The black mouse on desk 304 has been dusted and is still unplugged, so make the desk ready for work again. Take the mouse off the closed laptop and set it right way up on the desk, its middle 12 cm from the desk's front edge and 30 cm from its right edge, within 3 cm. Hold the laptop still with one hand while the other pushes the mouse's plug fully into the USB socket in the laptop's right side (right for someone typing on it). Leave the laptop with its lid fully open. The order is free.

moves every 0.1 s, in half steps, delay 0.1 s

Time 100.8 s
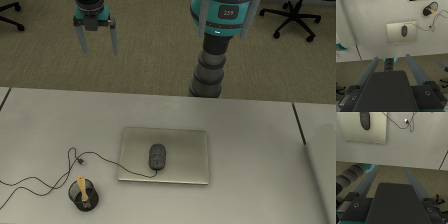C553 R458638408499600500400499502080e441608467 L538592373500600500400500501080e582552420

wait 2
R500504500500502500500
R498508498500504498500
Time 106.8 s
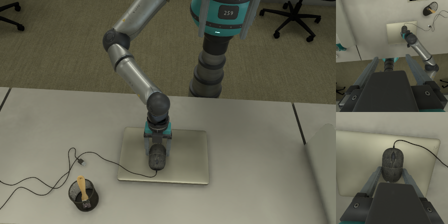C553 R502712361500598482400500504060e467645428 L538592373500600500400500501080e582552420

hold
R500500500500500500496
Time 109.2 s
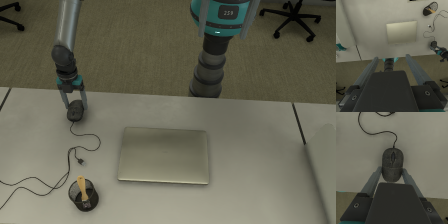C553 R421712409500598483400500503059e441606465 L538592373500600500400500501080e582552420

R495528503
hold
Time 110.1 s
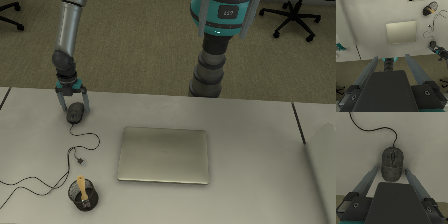C553 R420717409499598482400500502080e442611464 L538592373500600500400500501080e582552420

hold
R502460498
R509424496500498500500
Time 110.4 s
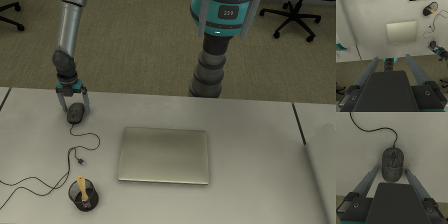C553 R421716409500598483400500502080e442611464 L538592373500600500400500501080e582552420

R532426489497486503500
R557450479493470508500
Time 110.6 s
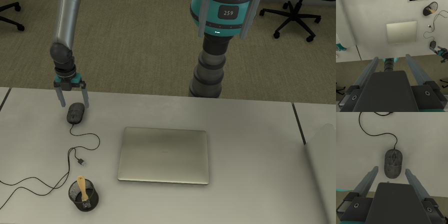C553 R422706409499598482400499501080e441605466 L538592373500600500400500501080e582552420

R576468473492460510500e502474510
R588480471492456510500e501488506
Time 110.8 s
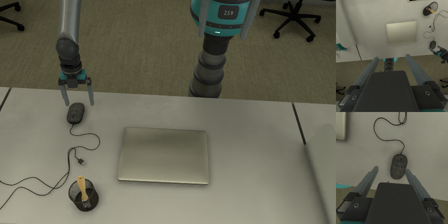C553 R429702406498598479401495487080e441599467 L538592373500600500400500501080e582552420

R593484467490454510500e500496500
R594486469490454512500e499506496
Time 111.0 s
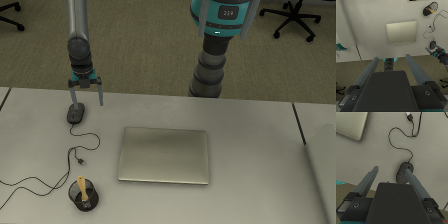C553 R439700403498597476405490470080e442598468 L538592373500600500400500501080e582553420

R592486472488454513500e499514496
R589490477488454513500
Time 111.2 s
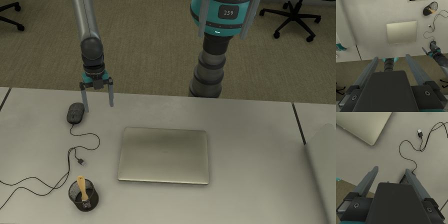C553 R447698400497596473410486458080e442598468 L538592373500600500400500501080e582552420

R590494480485456516500
R588498481480458519500
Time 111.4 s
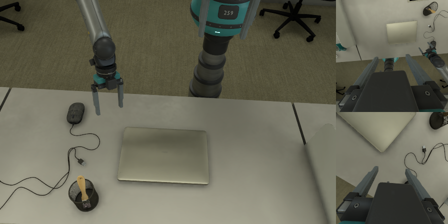C553 R460697397497594467423477441080e441600467 L538592373500600500400500501080e582552420

R585500486475464524500
R581500488469468527500
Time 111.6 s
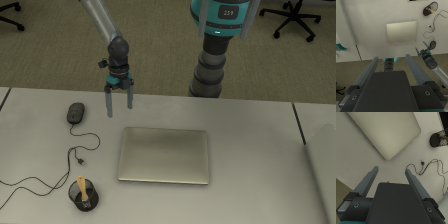C553 R469697395495591458435466432080e441603466 L538592373500600500400500501080e582552420

R583502488465466526500
R586502490463464528500
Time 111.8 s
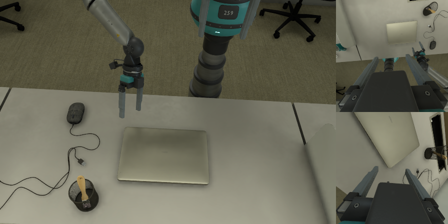C553 R479697393492584447448451430080e441609464 L538592373500600500400500501080e582552420

R588502491461466529500
R588502491461466529500
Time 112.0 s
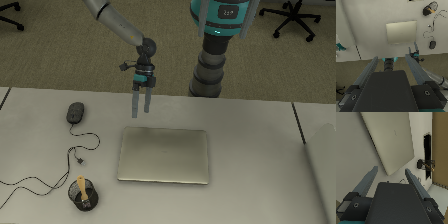C553 R488698393491575435464437432080e442618463 L538592373500600500400500501080e582552420

R587504493461466529500
R581506497461466529500
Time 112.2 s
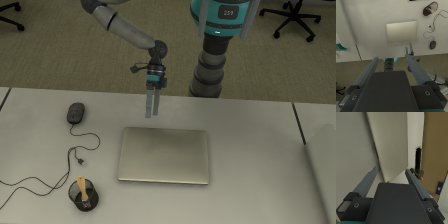C553 R498698392493564424480424438080e445629462 L538592373500600500400500501080e582552420

R559520499472476520500
R533538499488488509500
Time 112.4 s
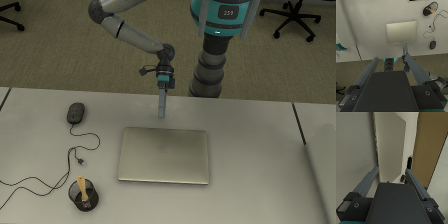C553 R507699392496553415495415447080e450639463 L538592373500600500400500501080e582552420

R514532499497496503500
hold
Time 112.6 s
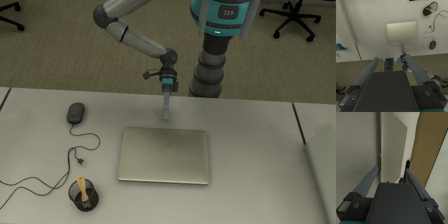C553 R509704391498550414498414450080e453644463 L538592373500600500400500501080e582552420

R500502500
hold
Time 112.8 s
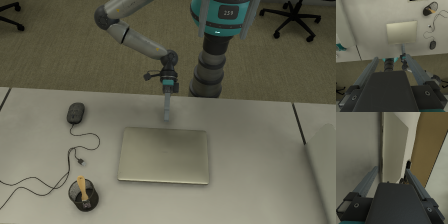C553 R510705392498550414498413450080e454646463 L538592373500600500400500501080e582552420

hold
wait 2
R499506488
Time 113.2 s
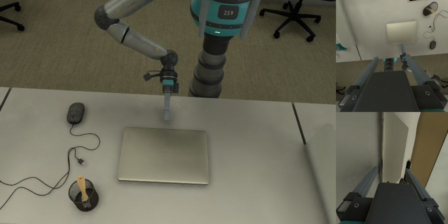C553 R510705391498550414498414450080e454646463 L538592373500600500400500501080e582552420

R499512476e504504483
R500512471
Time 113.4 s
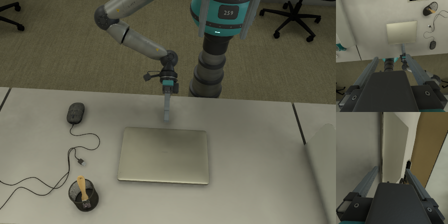C553 R509705390498550414498414450080e454646463 L538592374500600500400500501080e582552420

R498510474
R499506478
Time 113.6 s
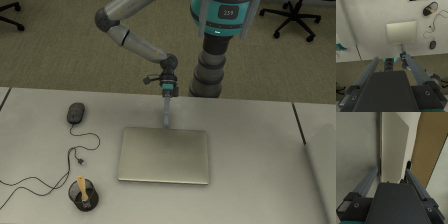C553 R509706387498550414498414450080e455647461 L538592373500600500400500501080e582552420

R500502482
R500498490
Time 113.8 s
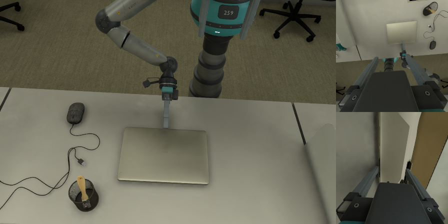C553 R509707385498550414498414450080e455647460 L538592373500600500400500501080e582552420

R499498496
R499500496498500500500
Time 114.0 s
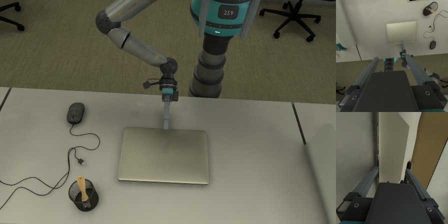C553 R509707384498551414498414449080e455647459 L538592374500600500400500501080e582552420

hold
hold
